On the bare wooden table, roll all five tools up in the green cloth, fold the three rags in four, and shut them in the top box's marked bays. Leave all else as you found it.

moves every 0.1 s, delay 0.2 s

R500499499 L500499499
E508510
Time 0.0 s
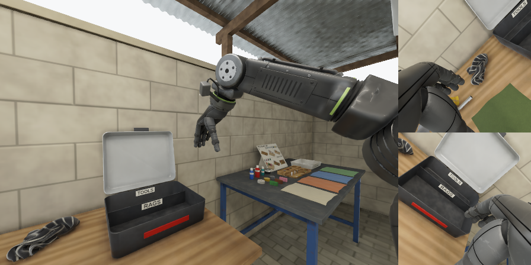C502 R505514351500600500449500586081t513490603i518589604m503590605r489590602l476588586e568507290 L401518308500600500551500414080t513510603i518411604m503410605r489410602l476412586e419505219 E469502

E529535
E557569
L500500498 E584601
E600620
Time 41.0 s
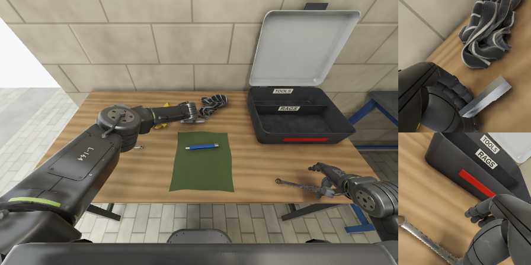C552 R601627293500600500524500597081t513490603i518589604m503590605r489590602l476588586e602597197 L492649386500600507501507400019t513478605i518447606m503446606r489444602l477439592e448573307 E500552

Lt501482495i500510497m500503498r500508500l500511500
Lt503471489i499515494m500506496l500510500
Lt503468486i499517492m500508496r501504498
Li499519492m501508497r501506497
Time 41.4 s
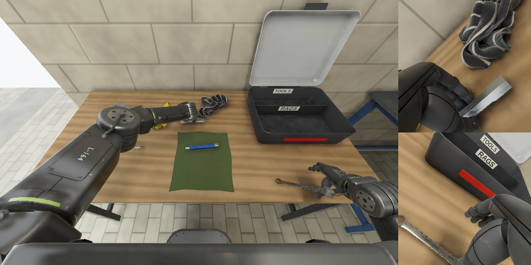C552 R601627293500600500524500597081t513490603i518589604m503590605r489590602l476588586e602597197 L492649386500600507501507400015t513476604i518449606m503448605r489450603l476448592e448573307 E500552

Lt502472488l500502500
Li498520492r500505498
hold
hold
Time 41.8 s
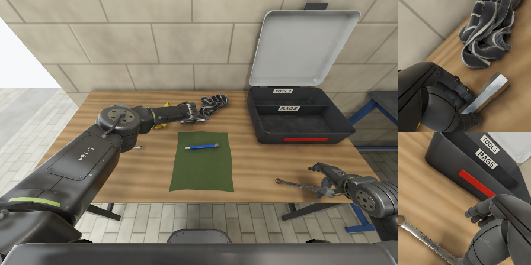C552 R601627293500600500524500597081t513490603i518589604m503590605r489590602l476588586e602597197 L492649386500600507501507400013t514474604i519448606m504449605r490451602l476453592e448573307 E500552

L499492497i504521492r501502500
L498484495
L498475488502501500500
L499471479503502499500t500472487i504521491
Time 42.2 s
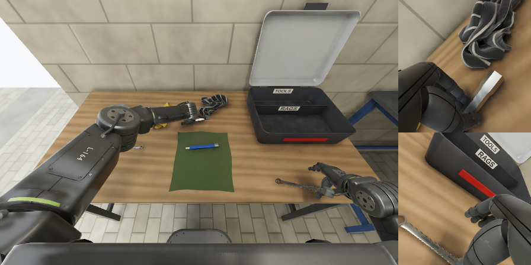C552 R601627293500600500524500597081t513490603i518589604m503590605r489590602l476588586e602597197 L492648385500600507501507400012t515474604i513448606m504450605r490453602l476454592e448573307 E500552

L500470468506503499500
L501473460507504499500e462479499
L501480455509505499500t499473488i504522491m500507497r500503499e465485497
L502488453509505499500e472492496
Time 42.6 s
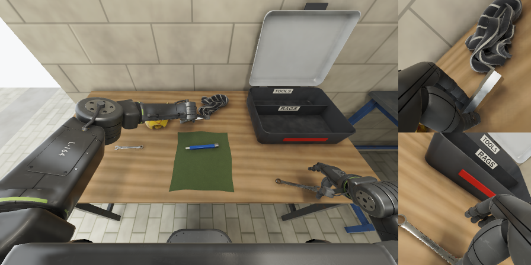C552 R601627293500600500524500597081t513490603i518589604m503590605r489590602l476588586e602597197 L492640379500599511499511401012t514474604i513448606m504450605r490453602l476454592e439567308 E500552

L503495452508504499500e477499495
L504498451508503499500e483504495
L504499450507503499500t498472487i503522490e486506495
L504500450507503499500e489509495
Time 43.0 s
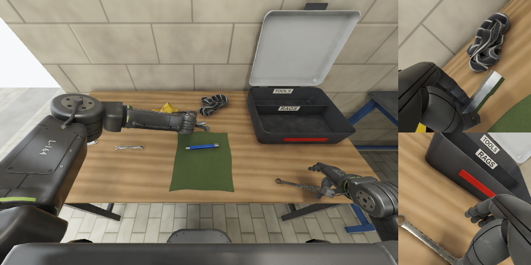C552 R601627293500600500524500597081t513490603i518589604m503590605r489590602l476588586e603597197 L493636365502598521494521402012t514474604i513448606m503450605r490453602l476454592e429563307 E500552

L504500451507503499500e490510495
L504502452506502499500i499518492r500505498e494511496
L504507454505502499500i498516493m500506497r500506497e498514496
L503511456504502500500e501517496
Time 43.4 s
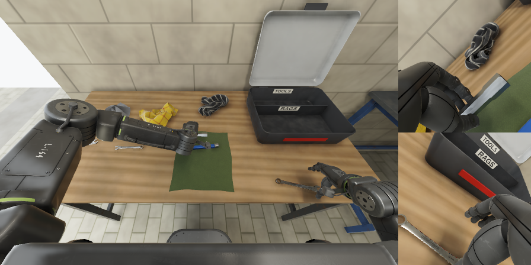C552 R601627293500600500524500597081t513490603i518589604m503590605r489590602l476588586e602597197 L495636350503596529491529405013t512475604i519450606m503450605r490451603l476454592e424566306 E500552

L503514463503502500500e502518496
L502513472i500518492e504515497
L501509483e503510498
Lt501471487i498517493e502505499
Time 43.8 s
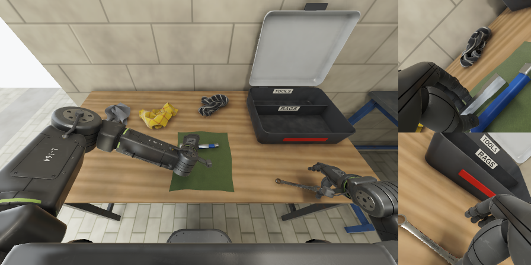C552 R601627293500600500524500597081t513490603i518589604m503590605r489590602l476588586e602597197 L496639337504594533489534406013t511475604i517449606m503450605r489451602l476454592e424571304 E500552

L500501496t503471487i495513495m501506498
hold
Lt504471487i497516493
hold
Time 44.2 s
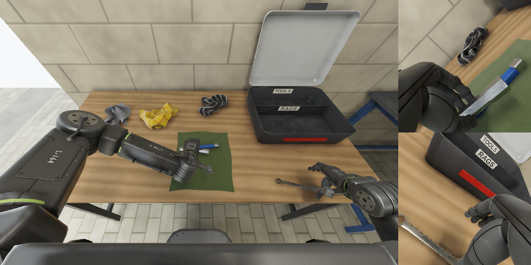C552 R601627293500600500524500597081t513490603i518589604m503590605r489590602l476588586e603597197 L497641334504594534489534407013t510475604i520450606m503449605r489450602l476454592e425573304 E500552

L499501499e505495503
L499505499501499499500t505472488i498518493e513488507
L499510498500497499500e525480512
L499513499500496499500e537472515
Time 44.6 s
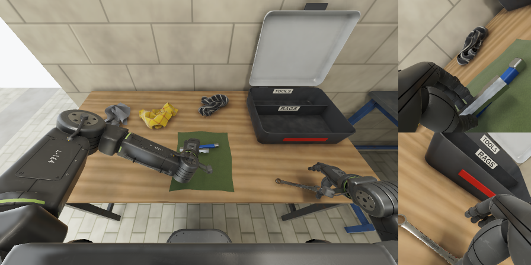C552 R601627293500600500524500597081t513490603i518589604m503590605r489590602l476588586e603597197 L497641334504594534489534407013t510475604i518449606m503449605r488450602l476454592e425573304 E500552

L497513500500496500500i499519492e535477512
L497510502501497501500e523487507
L498507505i501520491e509501501
L501505508500499500500i504521491r501503499e501506499
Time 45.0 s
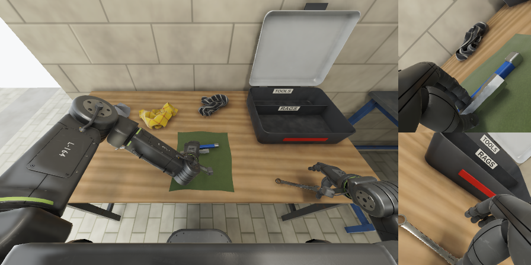C552 R601627293500600500524500597081t513490603i518589604m503590605r489590602l476588586e602597197 L497646334504594534493534406012t512474604i514448606m503450605r489453601l476454592e434566308 E500552

L504503509500499500500e499509498
L507501506e500510498
L510500503e500513497
L514500500e503514497
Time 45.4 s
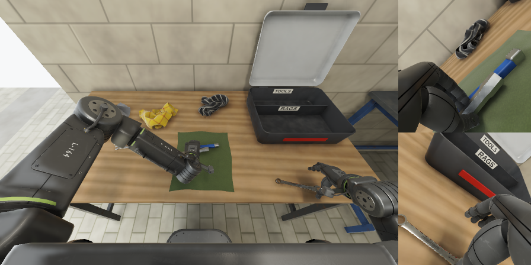C552 R601627293500600500524500597081t513490603i518589604m503590605r489590602l476588586e603597197 L497647336503594534494535406012t513475604i513449606m503450605r489454601l476454592e436567308 E500552

L514500499e505513497
L513500499t501472488i503522490e504513497
L510499499
Li502521491
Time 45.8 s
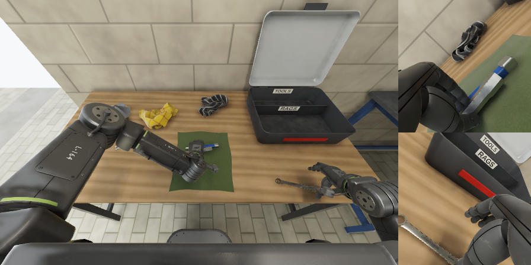C552 R601627293500600500524500597081t513490603i518589604m503590605r489590602l476588586e602597197 L502648337502594534494535406012t513475604i513449606m503450605r490454601l476454592e437571307 E500552

Li498517493
hold
Li501519492
hold
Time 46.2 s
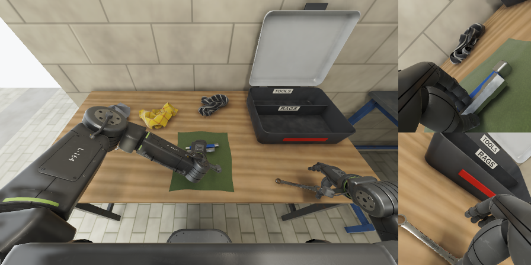C552 R601627293500600500524500597081t513490603i518589604m503590605r489590602l476588586e602597197 L504648337502594535494535406013t512475604i516449606m503450605r489452602l476454592e438573307 E500552

Lt501475490i502518493m500505498
Lt500480493i504516494m500503499r500502499
L499499498t499486496i502512496m500502499r500501499e497505498
L499499497t500495499i497504499m500501500r500502499e500500500
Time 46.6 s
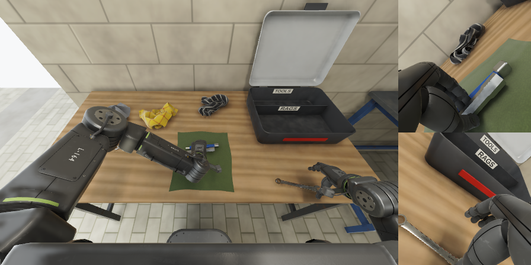C552 R601627293500600500524500597081t513490603i518589604m503590605r489590602l476588586e602597197 L504648337502594535494535406013t512475604i517449606m503450605r489453602l476454592e438573307 E500552

Lt500499500i496499500m500500499r500502500e504495502
L499499497t501500500i497498500m500499500r501500500l500499500
Lt500500499i499498500m500498500r500499500l500497500e506492503
Lt500501499i499498499m500497500r500497500l500496500
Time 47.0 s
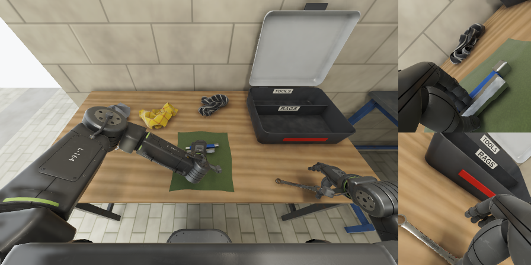C552 R601627293500600500524500597081t513490603i518589604m503590605r489590602l476588586e603597197 L504648336502594535494535406016t512478605i515448606m503450605r489452602l476454592e438573307 E500552

Lt500504499i498494499m500494500r500493500l500493500
Lt500505500i501492499m500492500r500492500l501491500
Lt500503500i501494500r500492500l500493500
Li503498500r500494500l501493500
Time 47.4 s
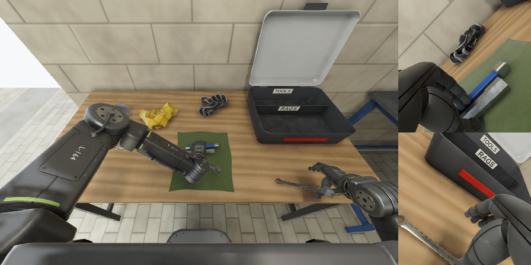C552 R601627293500600500524500597081t513490603i518589604m503590605r489590602l476588586e602597197 L504648336502594535494535406023t512480604i513444605m503445605r489447602l476448592e439571308 E500552

Lt501499500i503500500l500495499
hold
Ll500498500
hold
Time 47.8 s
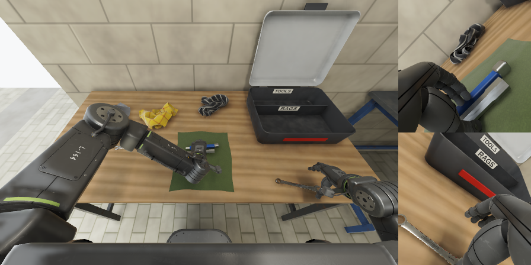C552 R601627293500600500524500597081t513490603i518589604m503590605r489590602l476588586e602597197 L504648336502594535494535406029t512482604i517440605m503440605r489440602l477440592e440571308 E500552

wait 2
L499495498e506490503
L498490497t500501500i500499500r500499500l500499500e512477506
L497482496e516465508
L496478495m500499500e515458508
L495478496e511463506
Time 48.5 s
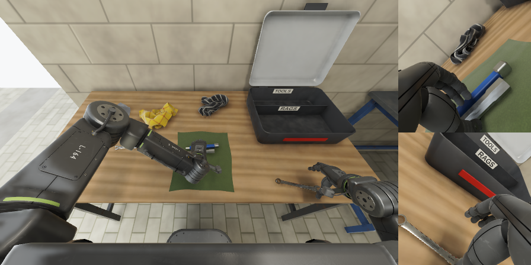C552 R601627293500600500524500597081t513490603i518589604m503590605r489590602l476588586e603597197 L504647336503594535494535406028t513481604i517440605m503440605r489440602l477438592e441569308 E500552

L496482497e508473503
L497488498e505484501
Re500499500 Le503491501
hold
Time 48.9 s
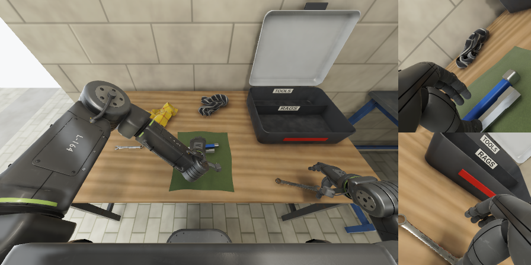C552 R601627293500600500524500597081t513490603i518589604m503590605r489590602l476588586e602597197 L502640335503594535494535406030t513482604i517439605m503439605r489439602l477437592e445557311 E500552

hold
L499499499
hold
L494497499499499500500t500502500i500498500m500498500r500498500l500498500
